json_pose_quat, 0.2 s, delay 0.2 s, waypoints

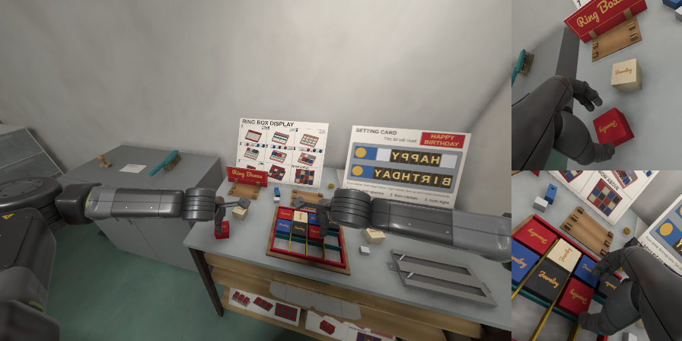R 506 -83 74, 0 0 -100, 100 0 0, 54, tips 15 12 124, 24 81 125, 7 81 125, -10 41 63, -22 39 58. L 447 246 64, 0 0 -100, -93 -36 0, 56, tips 14 -11 125, 24 -82 126, 6 -82 126, -10 -40 66, -21 -39 59. Base. Head 15 31. Camera 117 24 543, 79 22 -58, 26 -97 -2
{"right": {"position": [0.506, -0.083, 0.074], "rotation": [0.001, 0.706, 0.708, -0.001], "gripper": 0.054, "thumb": [0.015, 0.012, 0.124], "index": [0.024, 0.081, 0.125], "middle": [0.007, 0.081, 0.125], "ring": [-0.010, 0.041, 0.063], "little": [-0.022, 0.039, 0.058]}, "left": {"position": [0.447, 0.246, 0.064], "rotation": [0.002, -0.825, 0.565, 0.001], "gripper": 0.056, "thumb": [0.014, -0.011, 0.125], "index": [0.024, -0.082, 0.126], "middle": [0.006, -0.082, 0.126], "ring": [-0.010, -0.040, 0.066], "little": [-0.021, -0.039, 0.059]}, "base": [0.000, 0.000, 0.000], "head": [0.259, 0.544]}

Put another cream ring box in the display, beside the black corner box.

{"right": {"position": [0.530, -0.174, 0.096], "rotation": [0.001, 0.646, 0.763, -0.002], "gripper": 0.055, "index": [0.024, 0.083, 0.125], "ring": [-0.010, 0.041, 0.066], "little": [-0.021, 0.039, 0.060]}, "left": {"position": [0.447, 0.245, 0.064], "rotation": [0.004, -0.825, 0.565, 0.001], "thumb": [0.014, -0.012, 0.125], "middle": [0.006, -0.083, 0.126], "little": [-0.021, -0.039, 0.058]}, "head": [0.247, 0.545]}
